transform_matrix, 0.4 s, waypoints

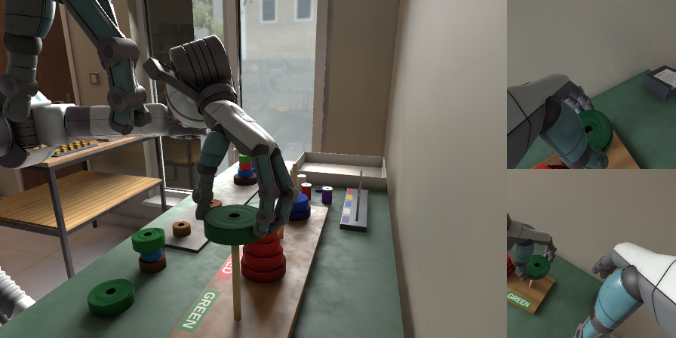R 785 -230 1214, 0 0 -100, 100 0 0, 119, tips 21 -14 152, 30 130 154, 6 130 155. L 883 -78 1049, -5 -32 -94, -98 18 0, 81, tips 22 -7 153, 30 -108 155, 6 -109 154. Base. Camera 1054 -468 1246, -32 90 -29, 94 33 -1
right matrix: 0.001 1.000 -0.001 0.785 1.000 -0.001 0.000 -0.230 0.000 -0.001 -1.000 1.214; gripper: 0.119; thumb: 0.021 -0.014 0.152; index: 0.030 0.130 0.154; middle: 0.006 0.130 0.155
left matrix: -0.168 -0.984 -0.054 0.883 -0.929 0.176 -0.324 -0.078 0.329 -0.005 -0.944 1.049; gripper: 0.081; thumb: 0.022 -0.007 0.153; index: 0.030 -0.108 0.155; middle: 0.006 -0.109 0.154
base: 0.000 0.000 0.000

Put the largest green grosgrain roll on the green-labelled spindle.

right matrix: 0.001 1.000 -0.001 0.784 1.000 -0.001 0.000 -0.230 0.000 -0.001 -1.000 1.214
left matrix: -0.168 -0.984 -0.054 0.881 -0.929 0.176 -0.325 -0.077 0.329 -0.004 -0.944 0.965; gripper: 0.066; thumb: 0.022 -0.025 0.153; index: 0.030 -0.097 0.155; middle: 0.006 -0.101 0.154
